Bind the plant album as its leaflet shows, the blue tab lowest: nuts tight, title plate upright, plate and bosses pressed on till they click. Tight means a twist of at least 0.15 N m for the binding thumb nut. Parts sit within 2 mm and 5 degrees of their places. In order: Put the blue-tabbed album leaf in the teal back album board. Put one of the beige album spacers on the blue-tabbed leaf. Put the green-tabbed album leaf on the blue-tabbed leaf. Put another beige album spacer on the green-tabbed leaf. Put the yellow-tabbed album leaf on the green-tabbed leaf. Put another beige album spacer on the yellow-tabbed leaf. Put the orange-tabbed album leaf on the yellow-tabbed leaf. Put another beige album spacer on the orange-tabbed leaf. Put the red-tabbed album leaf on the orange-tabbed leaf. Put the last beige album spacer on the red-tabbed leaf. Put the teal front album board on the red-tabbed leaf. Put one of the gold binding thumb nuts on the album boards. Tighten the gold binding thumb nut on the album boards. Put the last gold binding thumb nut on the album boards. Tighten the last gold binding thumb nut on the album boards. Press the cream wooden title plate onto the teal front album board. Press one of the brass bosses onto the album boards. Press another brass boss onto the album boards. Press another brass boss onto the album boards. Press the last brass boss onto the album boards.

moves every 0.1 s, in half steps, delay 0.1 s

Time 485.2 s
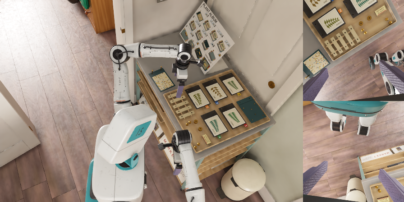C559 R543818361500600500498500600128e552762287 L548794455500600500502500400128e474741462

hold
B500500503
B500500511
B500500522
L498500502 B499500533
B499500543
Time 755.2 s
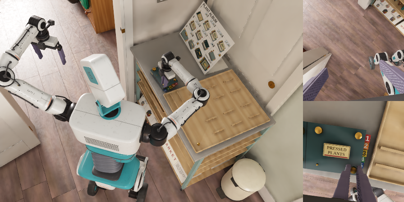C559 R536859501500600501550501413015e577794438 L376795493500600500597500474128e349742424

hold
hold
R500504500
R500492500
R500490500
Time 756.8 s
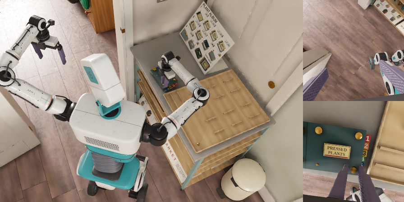C559 R536858501500600500550500413024e577793438 L376795493500600500597500475128e349742424

hold
R500480500
R503460491
R520464458
R541480423
R548492406500498500500
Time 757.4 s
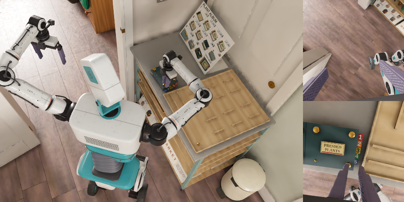C559 R541852493500600500550500413024e583791431 L376795493500600500597500475128e349742424

R549498399
R549500399
R549500399
R549502399498498500500
R549502399
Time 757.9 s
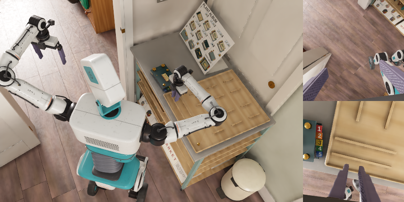C559 R554851466500600501551501414024e596792403 L376795493500600500597500475128e349742424

R549502399
R549502399
R549500399498498500500
R549500399
R549502399
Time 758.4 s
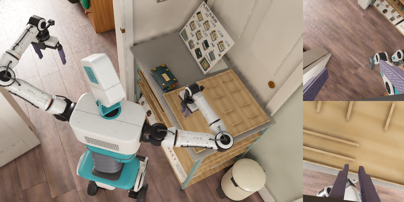C559 R568851438500600501552501414024e597795369 L376795493500600500597500475128e349742424

R550502401e464516382 Le500502500
R550502401498498500500e451522390
R548506404
R546514406
R542522415498500498500
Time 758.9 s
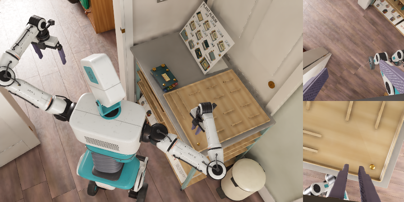C559 R581853411499600501553501415024e582799337 L376795493500600500597500475128e349742424

R529528441
R517528467e474508474
R508516487
hold
R500500500
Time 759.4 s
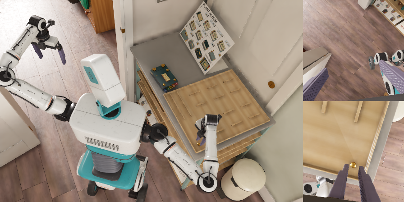C559 R586858402500600500553500415024e575801328 L376795493500600500597500474128e349742424

hold
R500504500
R500514500
R498528500500498500500
R500534502
R500532500
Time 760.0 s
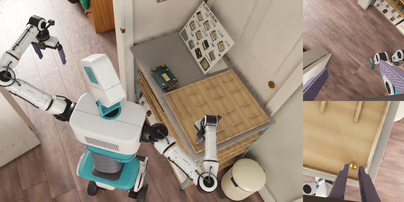C559 R586863403500600500553500415024e575800328 L376795493500600500597500475128e349742424

R500524500
R500516500
R500510500
R500506500
hold
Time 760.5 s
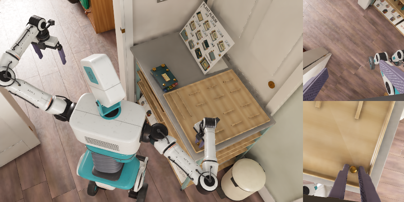C559 R586868403500600500553500415024e575799328 L376795493500600500597500475128e349742424

hold
R500500500500500500475
hold
hold
hold
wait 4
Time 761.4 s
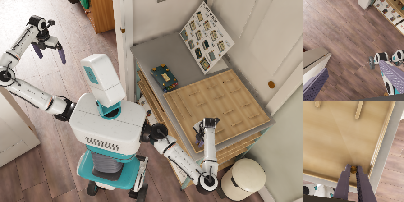C559 R586868403500600500553500415015e575799328 L376795493500600500597500475128e349742424

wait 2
R500478500e500504500
R497454505e505508505
R482444529e526502526
R468446557e553494557
R458464579498502500500e570488586
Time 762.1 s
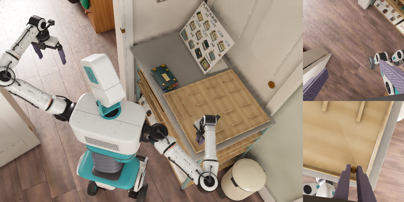C559 R583858407500600501553500415015e580800334 L376794493500600500597500475128e349741424

R449486591e572486600
R446496595
R444500596
R446500597
R446500595
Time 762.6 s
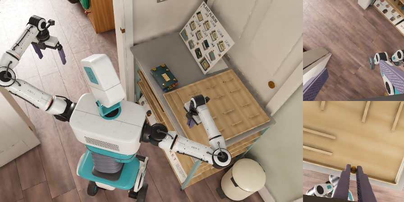C559 R569855432500600499552499415015e597795367 L376795493500600500597500474128e349742424

R446500595
R446500595e504484619
R446500595502502500500
R448498597
R446500595
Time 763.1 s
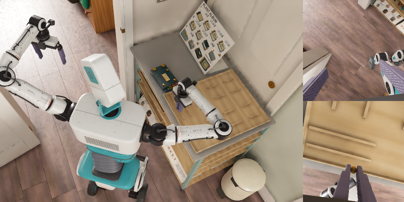C559 R554855458500600499552499414015e597792401 L376795493500600500597500475128e349742424

R446500595
R448500597
R448498597
R448498597502502502500e448492585
R448500595e440488582
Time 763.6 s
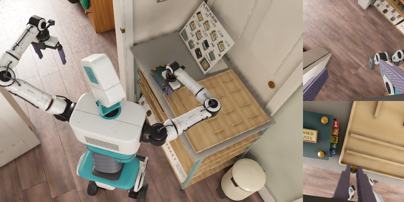C559 R539855485500600499551499414015e584791429 L376795493500600500597500474128e349742424

R448500597504500499500e435496577
R450500597e426498574
R452498594
R455498588
R466498568
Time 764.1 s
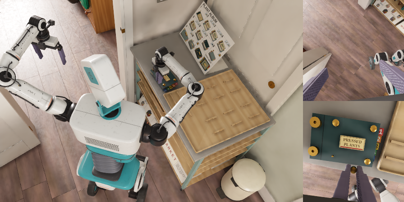C559 R524855511500600499551499414015e563790449 L376795493500600500597500474128e350742424

R478500544
R491498524502502500500
hold
hold
R502500500
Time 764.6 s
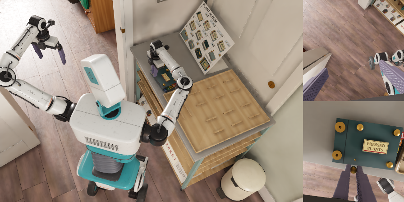C559 R520855519500600500550500413015e556790453 L376795493500600500597500474128e350742424

R502500500
R513500506
R522500511
R522504511
R517508507
